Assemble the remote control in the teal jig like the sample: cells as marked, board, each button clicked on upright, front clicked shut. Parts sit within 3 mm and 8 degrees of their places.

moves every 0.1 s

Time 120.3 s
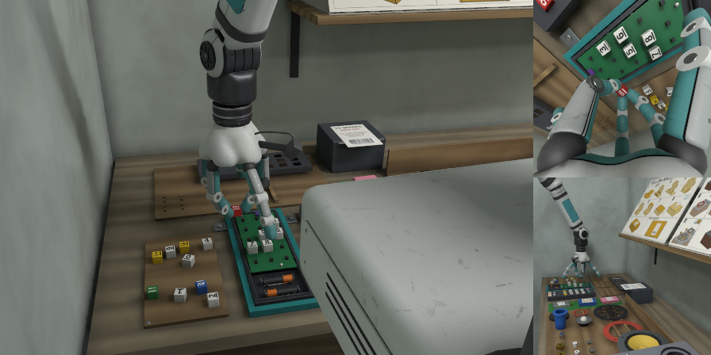C527 R489601425499600499403499476014t500485647i604467636m509512647r491513646l395466636e526458374

R511508518501504499500l501500501
R505510507501502500500
R502507501
R501501500i499500501m499496498l499499499
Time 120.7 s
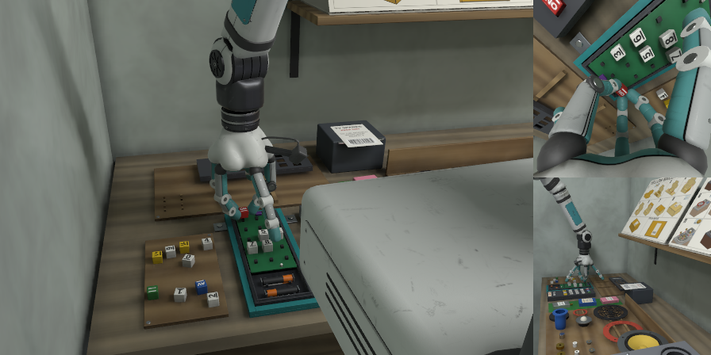C527 R491605429500600500402500479014t500485647i604467636m509512647r491513646l396466637e526461378

hold
hold
hold
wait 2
R500501500498505499500
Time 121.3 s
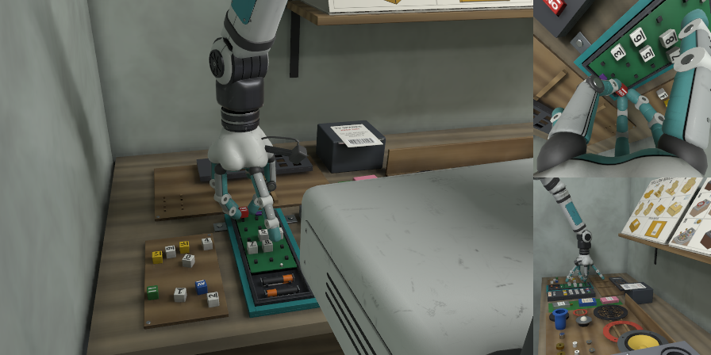C527 R490605429500600500402500479014t500485647i603467637m509511647r491513646l394465635e526461378

R500503501496509499500
R500504501498507500500
R501503500
R501501499500500500500
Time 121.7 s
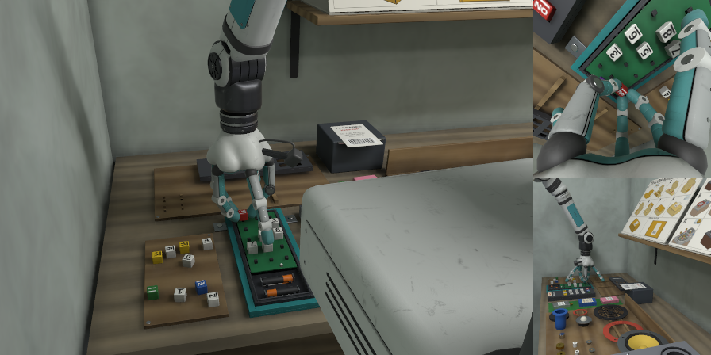C527 R490607429500600497401500488014t500485647i603467637m509511647r491513646l394465635e526464379

R501501499
hold
hold
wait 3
Rt500502499m499499499r500499499
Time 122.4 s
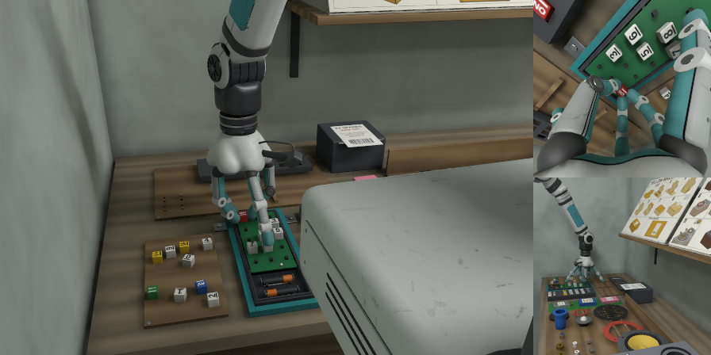C527 R490607429501600496401500488014t500485647i603467637m509511647r491513646l394465635e525464379

Rt500499500m500499500r500499500
Rm501500500r500501500
Rm501501500r499501500
Rt500499500
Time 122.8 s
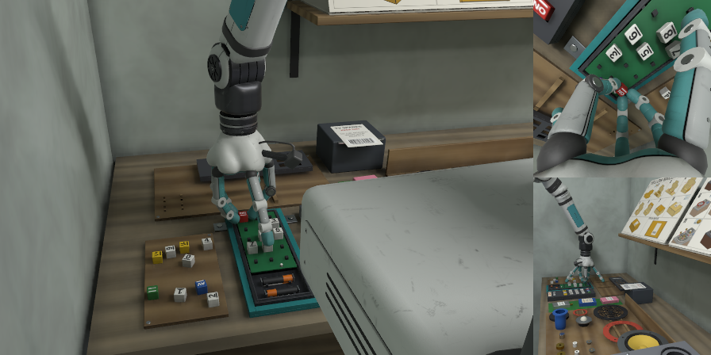C527 R490607429501600496401500488016t500483647i603467637m510512647r491513646l394465635e525464379

Rm501502500r499502500
Rr499501500
Ri504499497m501502500l497499498
Ri507498495l495499496
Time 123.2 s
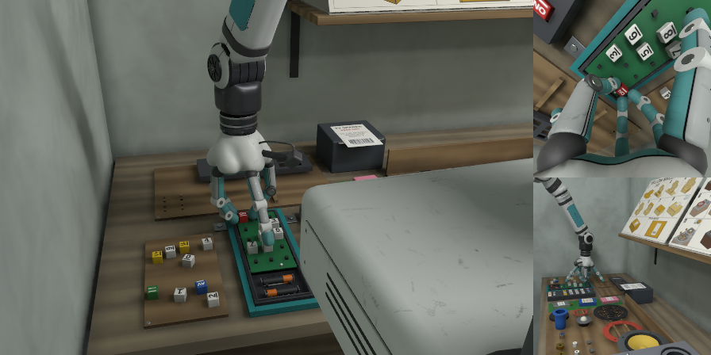C527 R490607429501600496401500488020t500482647i605466636m511514647r490515646l392465634e525464379

R501497499t500500499i507497494l495499496
R501494499i505498495l496499496
R501490499i503499497
R501491499i502499498l497499497
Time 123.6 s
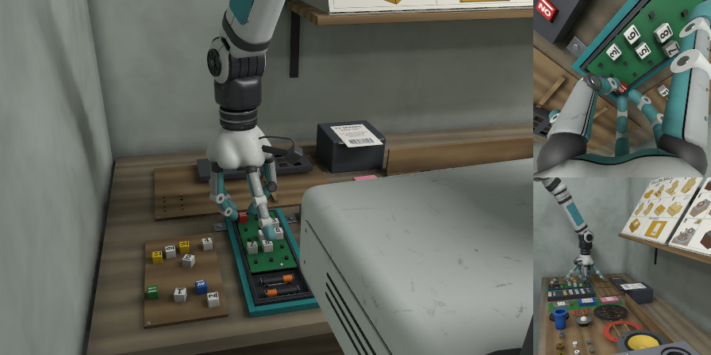C527 R490605429501600496401500488020t500482646i609465633m511515647r490515646l390464632e526463379

R501495500
Ri504499496
hold
hold
hold
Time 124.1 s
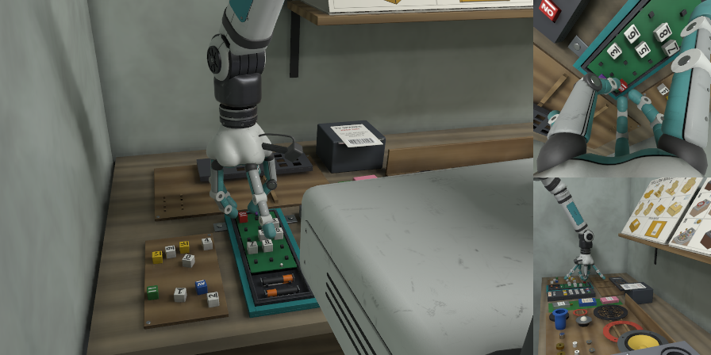C527 R490604429501600496401500488020t500482646i609465632m511515647r490515646l389464631e526462378

R495498498501500505500
R489497497503500509500
R493499498502500507500
R498502499
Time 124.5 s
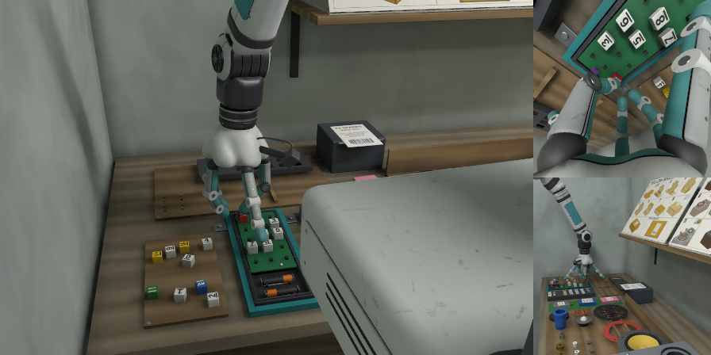C527 R487604429492600499401492488020t500482646i609465632m511515647r490515646l389464631e527461378

R501505500
R501507499
Rt500498502
Rt500497502
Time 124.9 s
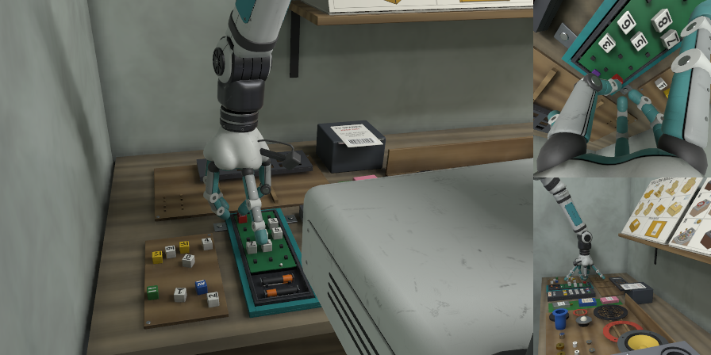C527 R487605429492600499401492488018t500485645i609465632m511515647r490515646l389464631e527462378

Rt500496503
Rt500495503
Rt500493503m501501499r499501500
R500499498t500493503
R500494498500499501500t500492504
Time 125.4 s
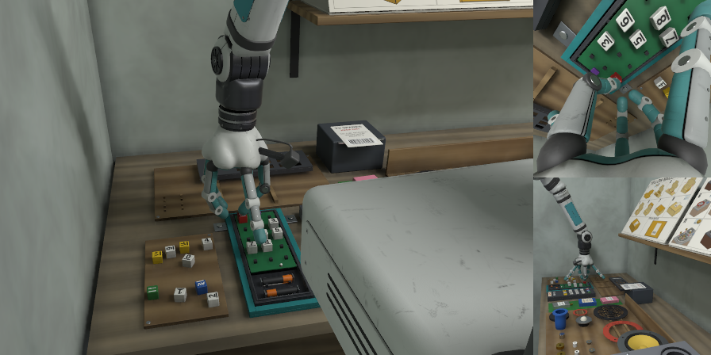C527 R486604429492600499401492487022t500481647i609465632m511515646r489515646l389464631e526461378

R499490495500493500500
R497488492500485500500t500498501m500500501
R494491489501474499500t500503499
R492496488501464499500t500504498
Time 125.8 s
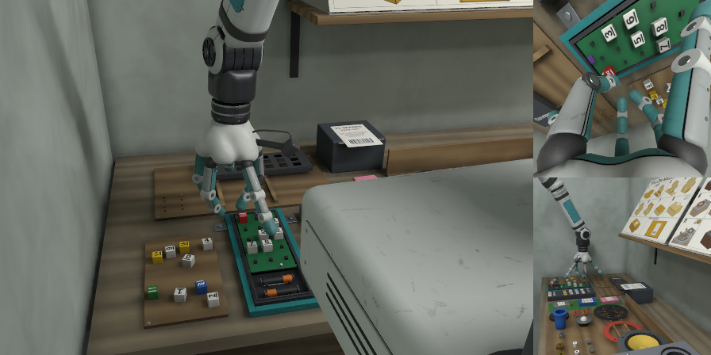C527 R484601425494600497410493458024t500478648i609465632m512516647r489516646l389464631e526459375

R492498488501460499500
R493498489501460498500
R493498489501460498500
R493499489501460499500
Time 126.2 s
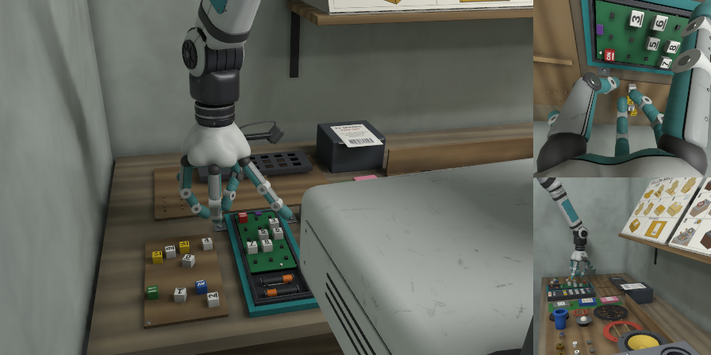C527 R481600421498600496444496417023t500481647i609465632m512516647r489516646l389464631e523459373

R493500489502460500500
R493500489502460500500
R493501488502460500500
R492504487502463500500
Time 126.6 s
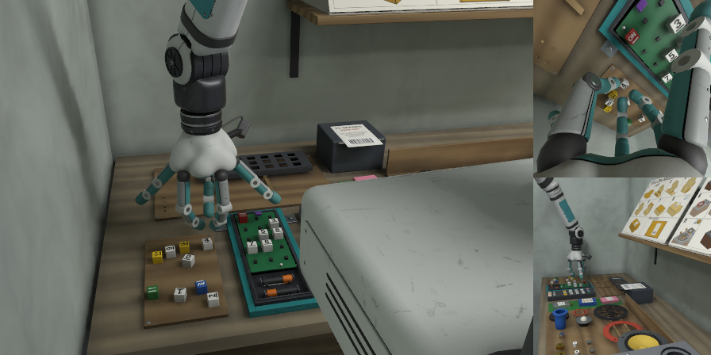C527 R477601415500600499510499401023t500481647i609465632m512516647r489516646l389464631e520458370

R494507490501473500500
R498510495501485501500
R500507498500494501500
hold
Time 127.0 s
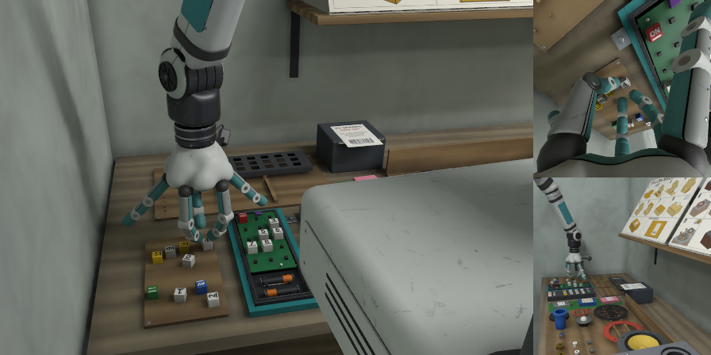C527 R475605413500600499531499405023t500481647i609465632m512516647r489516646l389464631e518460370

hold
hold
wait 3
R504504498501501500500
R506509498501502500500
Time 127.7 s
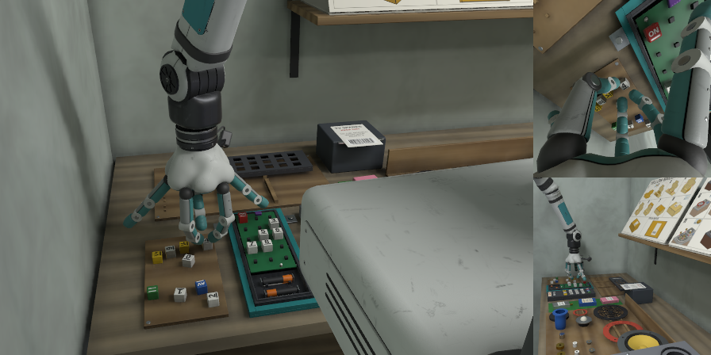C527 R476606413500600500529500404023t500481647i609465632m512516647r489516646l389464631e518460370

R505512498
R503511499
R501506499
hold
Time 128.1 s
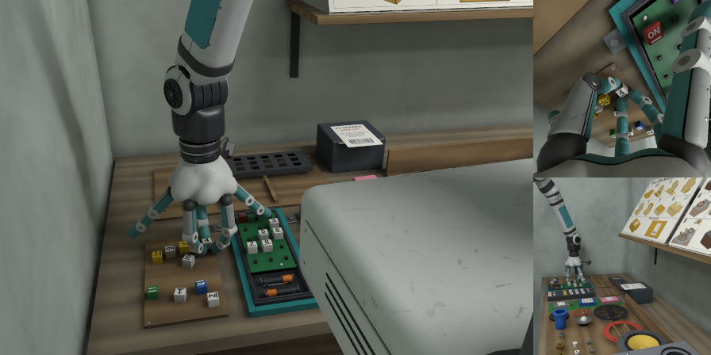C527 R477610413500600500529500404023t500481647i609465632m512516647r489516646l389464631e516463371

hold
hold
Rt500504500m497497500r501498501
Rt500506500m496495500r502497501
Rr503496500
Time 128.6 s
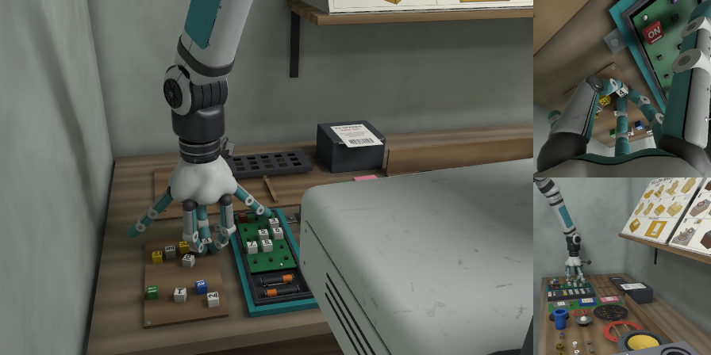C527 R477610413500600500529500404017t500484647i609465632m509513648r490514647l389464631e516463371

Rt500506499m496495499r504495499
Rt500502499m499498499r501498499
Rt500504497i502499498m497496497r502497498l500500499
R501495500i500500499l502500501
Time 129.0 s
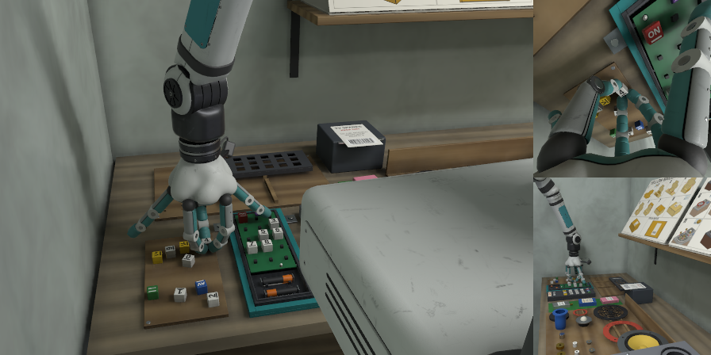C527 R477610413500600500529500404014t500485647i609465633m509512647r491513647l390464632e516463371

R501486500t500504498i499500500m498496498l502501502
R509479500499501500500
R521475501496503499500
R532481502494505499500i503499498m498497498r501498499l500500499
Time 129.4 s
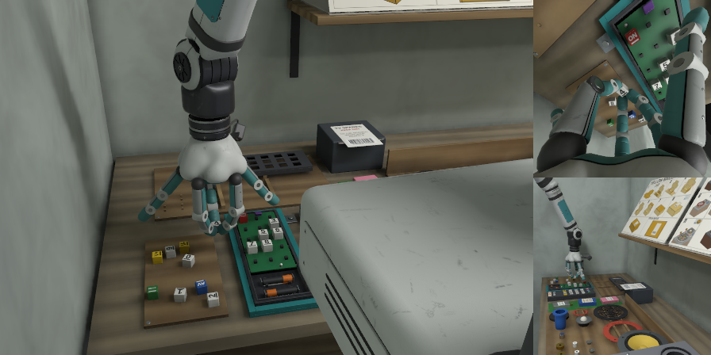C527 R481602413501600498527498404014t500485647i605466636m508512647r491513647l392465634e521457370

R538493503494505498500
R532504503495504498500
R518511501497502499500
R507511500
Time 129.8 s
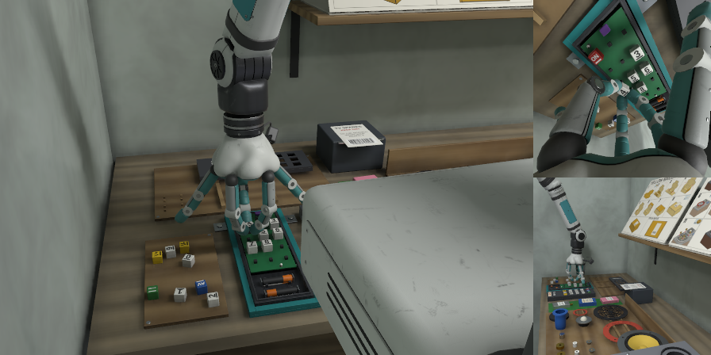C527 R493603415502599490521490403013t500486647i608465634m508512647r491512646l396467637e526457374

hold
hold
hold
hold
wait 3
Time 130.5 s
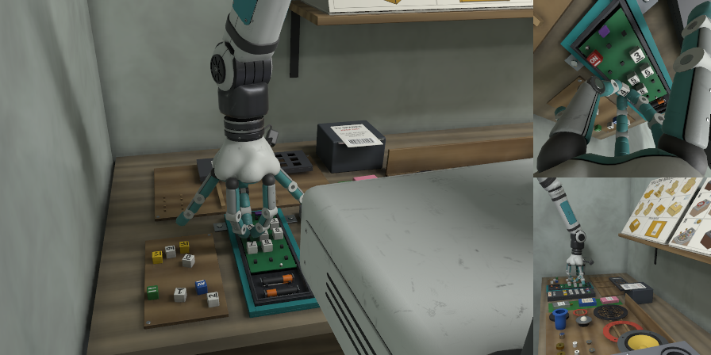C527 R494605415503600490521490403013t500486647i608465634m509512647r491511646l397467637e526458374

R499502501496517498500
R498504502494531496500
R499504502496522496500
R500502500
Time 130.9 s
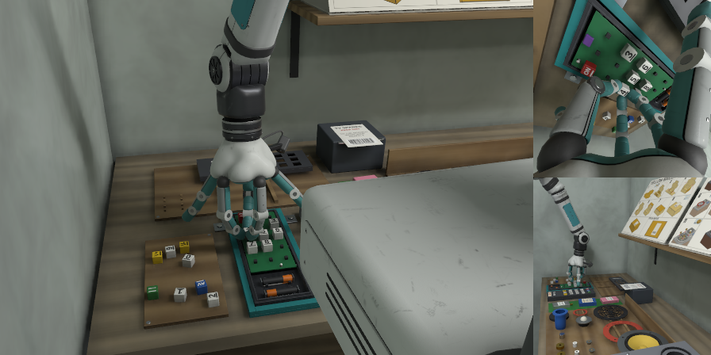C527 R493606415503599484491484402013t500486647i608465634m509512647r491511646l397467637e525461377

R501501498500501500500
R502501498
R502501499
R501501500
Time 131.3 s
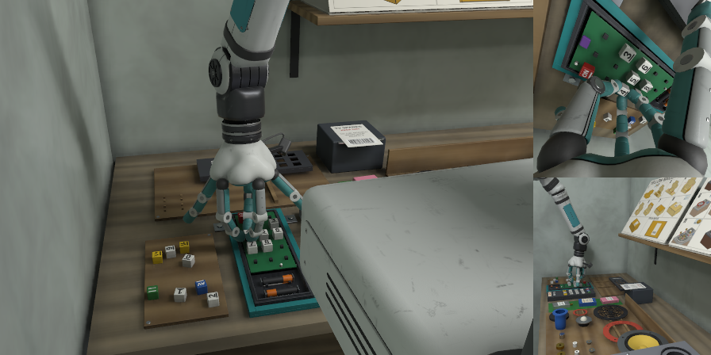C527 R493607415503599484490484402013t500486647i608465634m509512647r491511646l397467637e525462377

Ri499500501m499496498r502499499
hold
hold
Rt500502499i500500499m499498499l498499498
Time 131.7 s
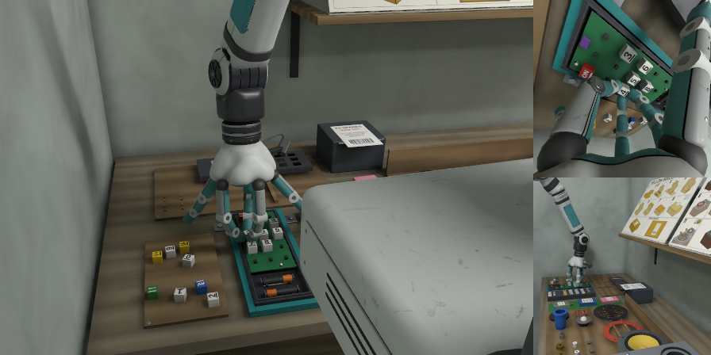C527 R493607415503599484490484402013t500486647i607465634m509512647r492511646l397467637e525462377

Rt500501500m499500500r499500500l499500500
Rt500499500i501500499m500501500
Rt500499500r499501500
Rt500498500m501501500r499502500
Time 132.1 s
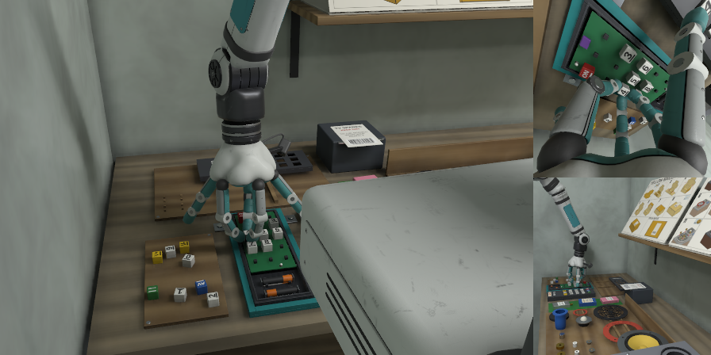C527 R493607415503599484490484402015t500485647i604466637m510513648r491512646l397467638e525462377

Rr499502500l501500501
Rt500498500m501502500r499502500l502500502
Rl501500501
Rl499500500
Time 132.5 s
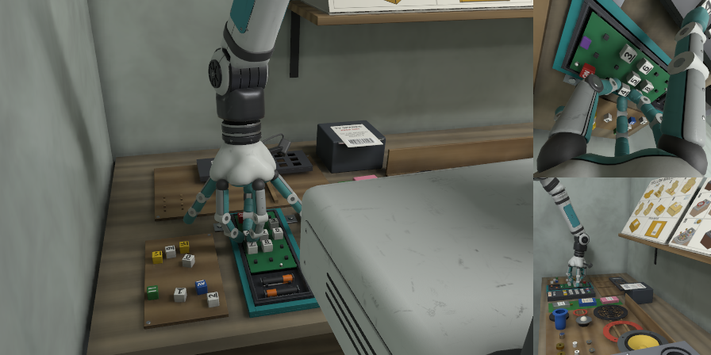C527 R493607415503599484490484402019t500483647i605466636m511514647r490514646l397467638e525462377

Rt500499500
R501498499m501501500
R501496499
R501493499
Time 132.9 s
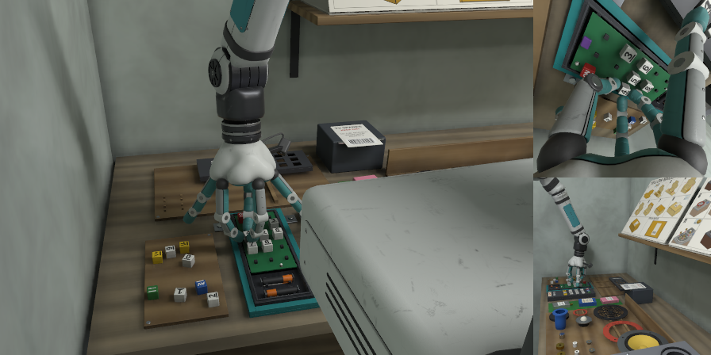C527 R493607415503599484490484402020t500482647i605466636m511515647r490514646l397467638e525462377

R501491499i504499497l496498497
R501492499m500500499l494498495
Ri504499497m499499499l492497493
R501498499i504499496
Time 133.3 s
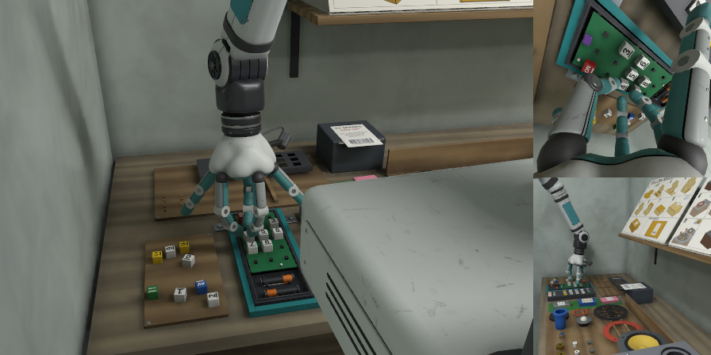C527 R493604415503599484490484402020t500482647i608465634m511515647r490514646l392465634e526460376

Ri504499496l495498496
hold
Ri505498495
Rl499500499
hold
Ri502499498l498499498
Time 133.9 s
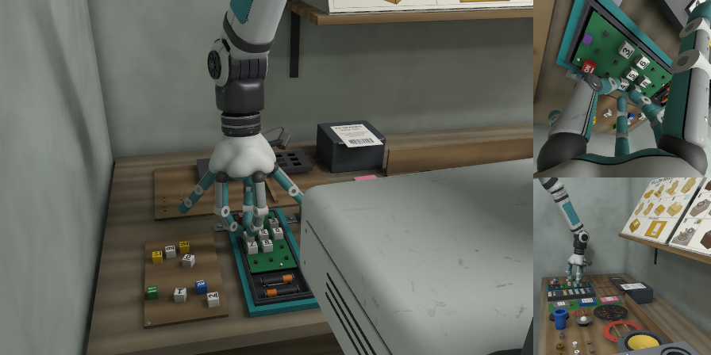C527 R493604415503599484490484402020t500482647i609465633m511515646r490514646l389464631e526460376

R502499494502500502500i502499498
R503498485506500504500
R504498484507500504500l499500499
R503501491504500502500i504499496
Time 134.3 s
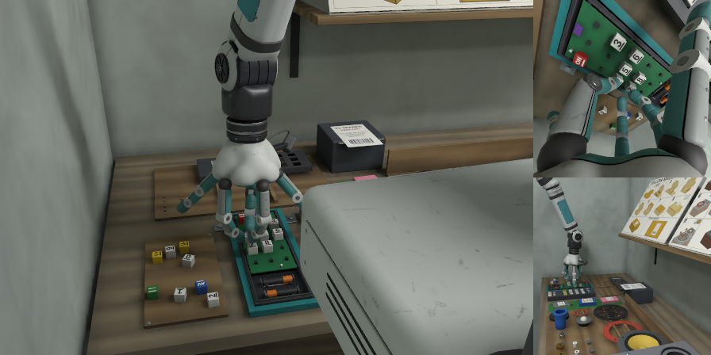C527 R494604410499600491491491401021t500480648i608465633m511515646r490514646l388463630e527455372

R501503497501503500500t500501499
R500503498500509500500i503499498l498499498
R500504498499510500500t500502498
R500506498i504499496l498499498
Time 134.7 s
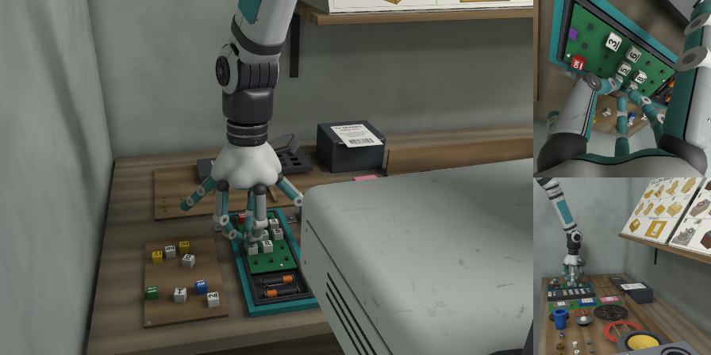C527 R493604411498600492481492402019t500483646i610464632m511515646r490514646l388463630e527455372

R501507498t500500501
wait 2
R501505497t500497502
Rt500496503
R501502497t500494503m501501500r499502500
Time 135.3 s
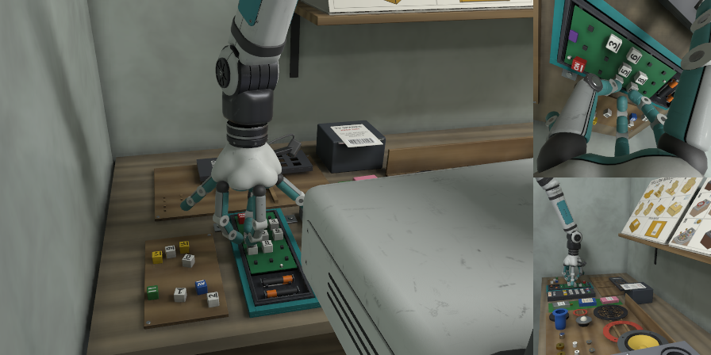C527 R493605411498600492480492402017t500485645i612464629m510515646r490514646l387463629e526456373

R501496497t500493503
R499492496499501500500t500492503
R495489494500504500500t500496502
R487490488500511500500t500501499
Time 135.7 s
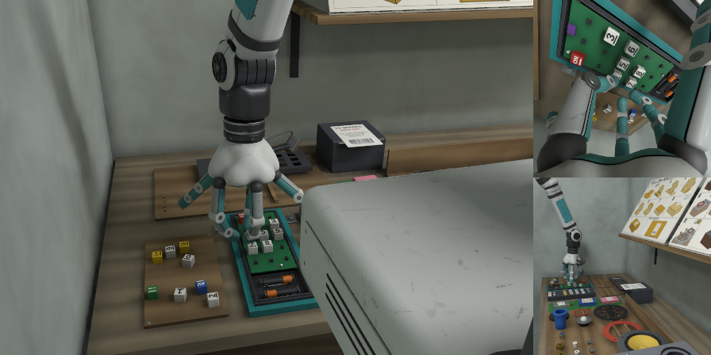C527 R492602409498600492478492403025t500477648i612464629m511516646r489516646l387463629e527454370

R477493480501521500500
R471497476502529499500
R470498476502533499500
R472498477502535499500t500501500
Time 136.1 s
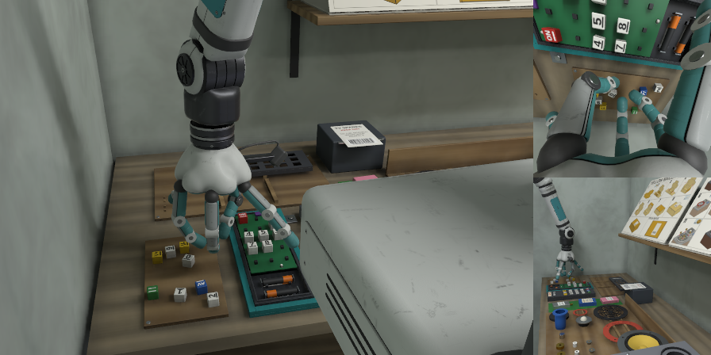C527 R480601400497600496441495420023t500480647i613464629m511516646r489516646l387463629e521452364

R473499478502535498500
R473500478501534498500
R472502477501532498500
R472504477501528499500
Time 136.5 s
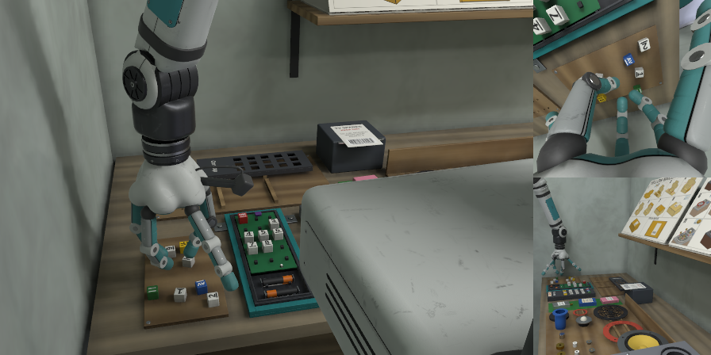C527 R467601390499600499409499459023t500481647i613464629m511516646r489516646l387463629e514453357

R480507483500518499500
R491509492500509500500
R498507498
hold
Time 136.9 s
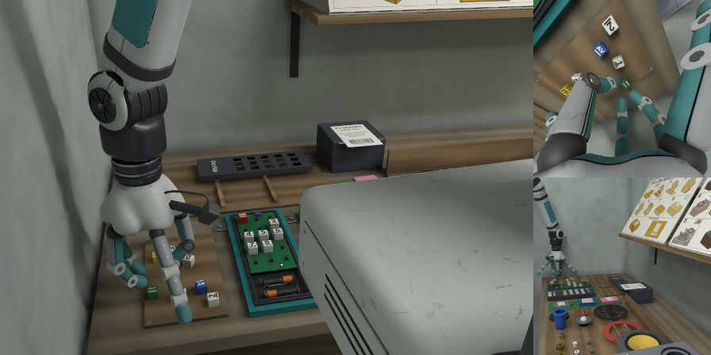C527 R461605385500600500403500476023t500481647i613464629m511516646r489516646l387463629e509457355

hold
hold
hold
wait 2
R500504496500501500500
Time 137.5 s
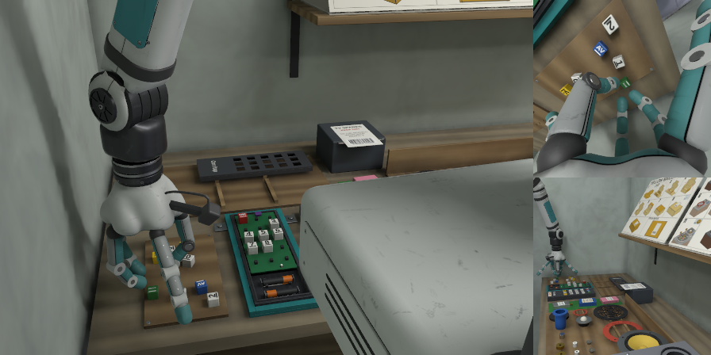C527 R461605385500600500403500477023t500481647i613464629m511516646r489516646l387463629e509457355

R499510494
R500512495
R501510498
R501506499
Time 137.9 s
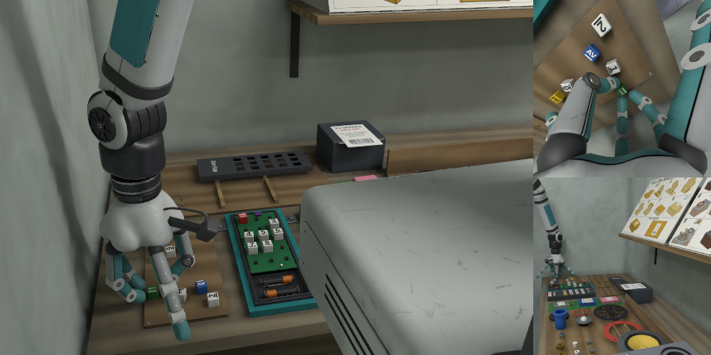C527 R461610384500600500403500477023t500481647i613464629m511516646r489516646l387463629e507460356

R501502499500501500500
R501499499
hold
Rt500502500m499499500r500499500
Rt500505500m497496500r502497500
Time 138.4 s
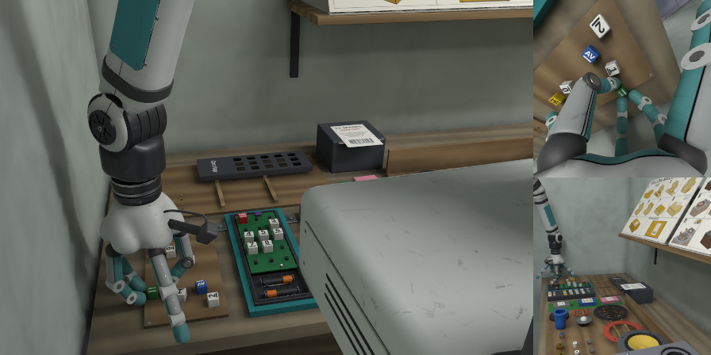C527 R461611384500600500402500478021t500482647i613464629m511515646r489515646l387463629e506460356

Rt500505500
Rt500505500m497496500r502497500
Rt500501500m500499500r503496500
Rt500502498m499498498r501499499l501500501
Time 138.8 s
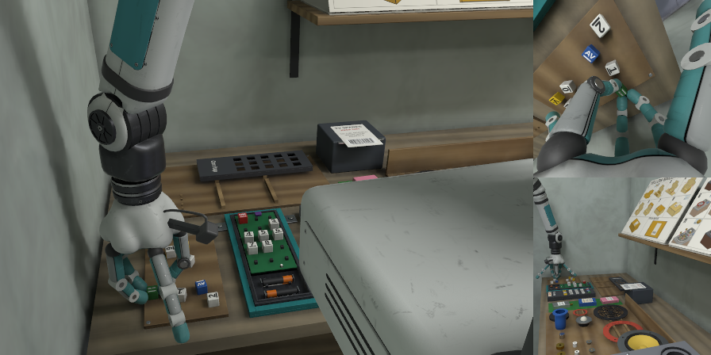C527 R461610384500600500402500478016t500485647i613464629m509513647r491513647l387463629e506460356

R501498500t500503498i496501503m498497498r501499499l503501502
R501491500t500504498i495501504l504501503
R502484501i496501504m499498499l504501503
R510479507i497501503r501498499l504502504
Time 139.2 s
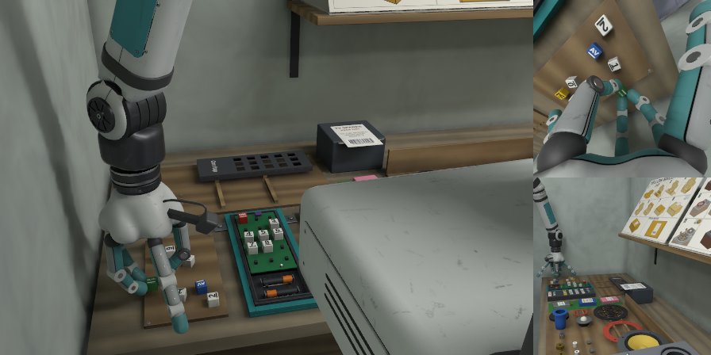C527 R461607384500600500402500478015t500485647i609464632m509513647r490514647l391464632e508458355

R518478517500500501500i496502504
R527484529499500502500i497501503l504502504
R534491537499500502500
R537496540500500502500i501500499l500499500
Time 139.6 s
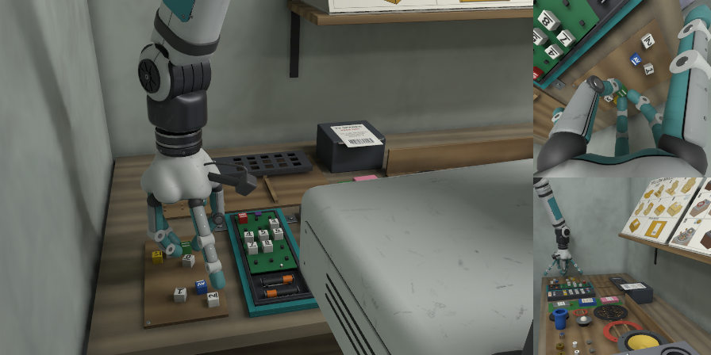C527 R472600396497600499403497478015t500485647i606466635m509513647r490513647l395466636e517453360

R538499540500500503500l498499498
R539499540500500503500
R539499540500501503500
R538500540500501502500
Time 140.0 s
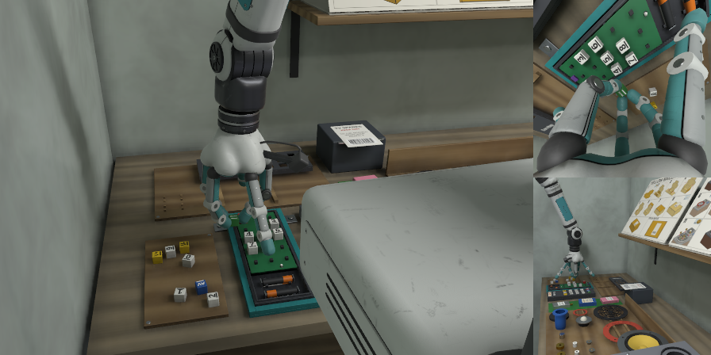C527 R490600417492600498403492479015t500485647i604467637m509513647r490513647l395466636e527453370

R536501538500500502500
R531503532500500502500
R525505526
R515508515
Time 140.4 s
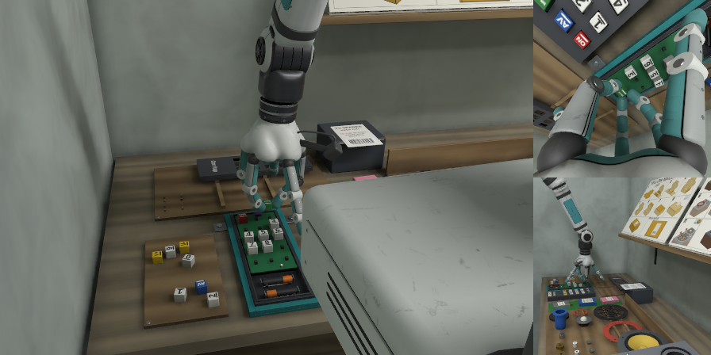C527 R502602431490599497403490479015t500485647i604467637m509513647r490513647l396466637e535457379

R506509506
R502506501
hold
R502499499
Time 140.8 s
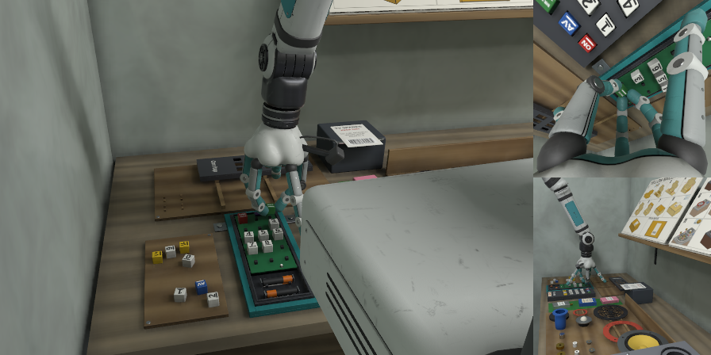C527 R502605432490599498403490479015t500485647i604467637m509513647r490513647l396466637e535459381

hold
hold
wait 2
R501501499500500501500
R502503498
